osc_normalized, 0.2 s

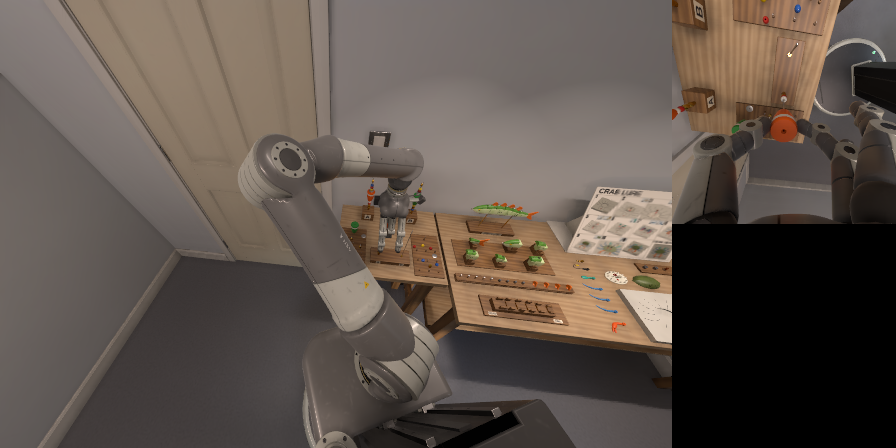R 464 -199 217, 0 0 -100, -95 32 0, 31, tips 0 -29 176, 30 94 176, 0 26 178, -30 95 176. Camera 13 135 871, 61 -18 -77, -29 -96 0

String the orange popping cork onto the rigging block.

[0.002, 0.004, -0.061, 0.000, 0.000, 0.000, 0.78, 0.000, 0.000, 0.000, 0.000, 0.000, 0.000, 0.000, 0.000, 0.000, 0.000, 0.000, 0.000]
